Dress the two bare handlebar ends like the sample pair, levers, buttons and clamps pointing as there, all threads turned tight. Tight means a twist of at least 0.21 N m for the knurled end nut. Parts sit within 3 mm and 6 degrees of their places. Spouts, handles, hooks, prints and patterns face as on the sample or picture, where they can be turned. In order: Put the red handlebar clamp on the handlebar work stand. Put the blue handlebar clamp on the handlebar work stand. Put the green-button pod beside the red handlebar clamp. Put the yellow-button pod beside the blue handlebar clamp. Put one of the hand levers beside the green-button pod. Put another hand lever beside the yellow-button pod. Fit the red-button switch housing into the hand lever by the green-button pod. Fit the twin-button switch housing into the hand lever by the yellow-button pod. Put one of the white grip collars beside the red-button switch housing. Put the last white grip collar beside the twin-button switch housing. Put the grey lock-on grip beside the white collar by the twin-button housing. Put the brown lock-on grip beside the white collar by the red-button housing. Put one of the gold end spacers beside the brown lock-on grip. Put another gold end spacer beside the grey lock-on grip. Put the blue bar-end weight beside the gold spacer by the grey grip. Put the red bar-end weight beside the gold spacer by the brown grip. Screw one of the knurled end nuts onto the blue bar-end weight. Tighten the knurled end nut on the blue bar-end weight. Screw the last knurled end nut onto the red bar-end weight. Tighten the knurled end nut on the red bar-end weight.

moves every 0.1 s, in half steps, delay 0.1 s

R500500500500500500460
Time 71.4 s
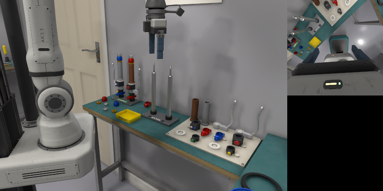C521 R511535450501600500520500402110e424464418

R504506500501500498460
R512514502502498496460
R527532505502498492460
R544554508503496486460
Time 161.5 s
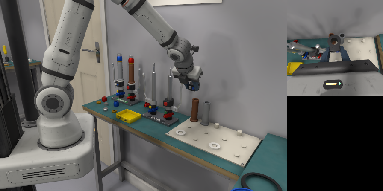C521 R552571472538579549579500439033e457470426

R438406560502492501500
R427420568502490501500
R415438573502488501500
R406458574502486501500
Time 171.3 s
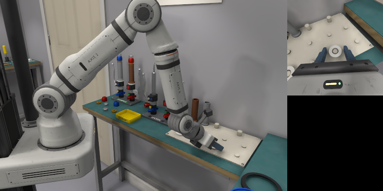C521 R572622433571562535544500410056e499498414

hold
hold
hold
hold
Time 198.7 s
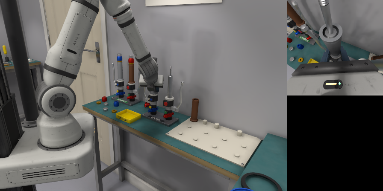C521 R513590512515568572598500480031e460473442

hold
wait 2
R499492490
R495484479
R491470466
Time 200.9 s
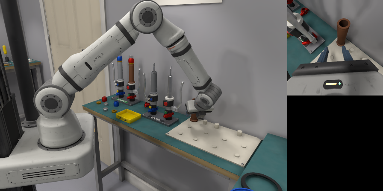C521 R559612480493571571599499511045e501502430

R517510511504506502500
hold
R502500501
hold
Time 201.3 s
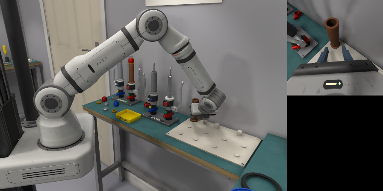C521 R564615483495568573600501506045e505506431

hold
hold
R499506511
R498512521
R496522537
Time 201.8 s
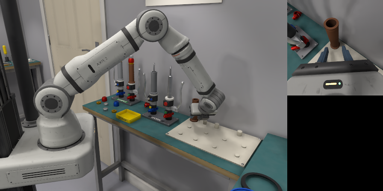C521 R564616485495568573600501506045e505507432

R497526544
R497522539
R497514526
R499506511
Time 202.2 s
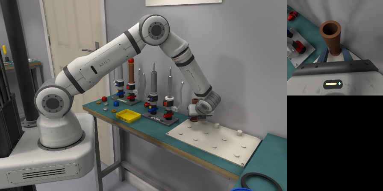C521 R563621493495568573600501506045e506510437

R500502504
hold
hold
R498500499500500500476
hold
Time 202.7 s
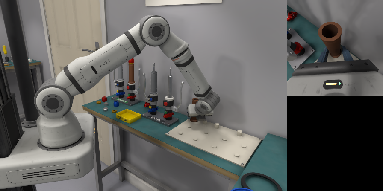C521 R563621494495568573600500506045e507511438

hold
hold
hold
hold
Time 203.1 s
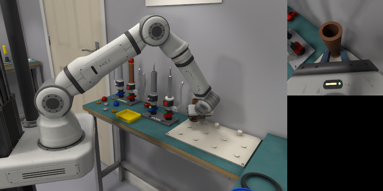C521 R563621494495568573600500506031e507511438

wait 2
R500486500
R501472498
R497446494
R494424486500502500500
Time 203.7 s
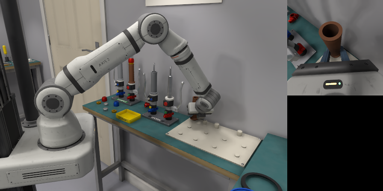C521 R563617493495568573600501506031e506509437

R490408476500506500500
R487404470501508503500
R490418476501508503500
R496438486500506500500
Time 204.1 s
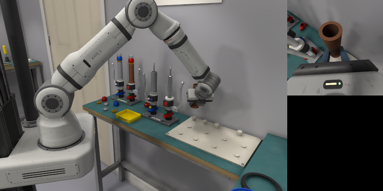C521 R561598488498568573600501501031e496496433

R499462497500504500500
R500478500
R500490500500502500500
hold
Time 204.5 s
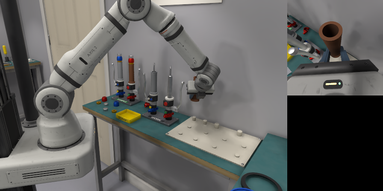C521 R561591487500568573600501498031e491491431

hold
hold
R500488500502502501500
R502470501500504500500
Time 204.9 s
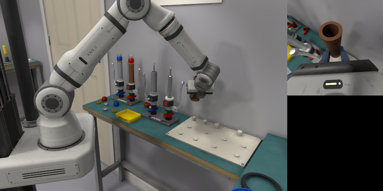C521 R561591487501568573600501498031e491490431

R500444504500510500500
R493420510501514498500
R477398513501520498500
R460386515498524499500
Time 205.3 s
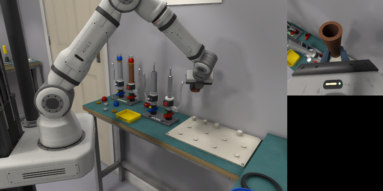C521 R560577489507568573599501489031e483484431

R444384515500526500500
R432392513502526501500
R423408513502526501500
R418428513502526501500
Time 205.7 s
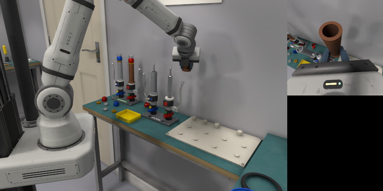C521 R547553492522568570595501469031e459471428

R428460511500520500500
R443490508498514499500
R466506504497508501500
R481508501
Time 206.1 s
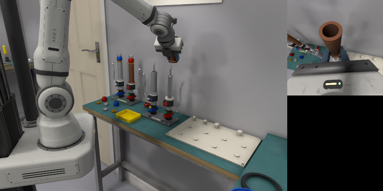C521 R533546494532568566590500456031e438465424

hold
R500502500500500500500
hold
hold
hold
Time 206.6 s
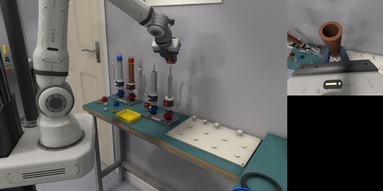C521 R532547494532568566590500456031e436465424

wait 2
R499512502
R499526502
R501546503500502500500
R501558503
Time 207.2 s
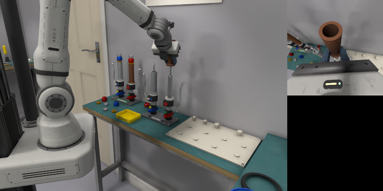C521 R532551494532568566590500456031e438465424

R501554503
R500542500
R498534499
R500534500
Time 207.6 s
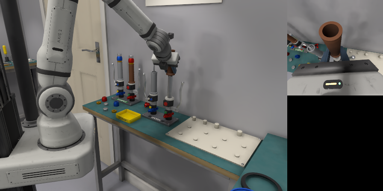C521 R532562495533568566589500455031e444466427

R500550500
R498572499
R500590500
R498596499
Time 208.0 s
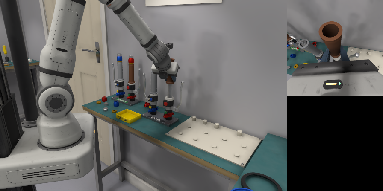C521 R532574495533568566589500455031e450468430

R498584499
R498564499497500501500
R498540499
R498522499
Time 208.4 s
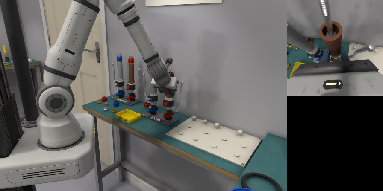C521 R532589495533568565589500455031e462473435

hold
R498504499
hold
hold
R500500500500500500500
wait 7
R500500500500500500511
hold
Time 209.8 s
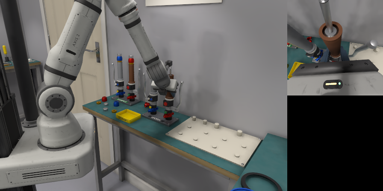C521 R532590495533568566589500455031e464474436

hold
hold
hold
hold
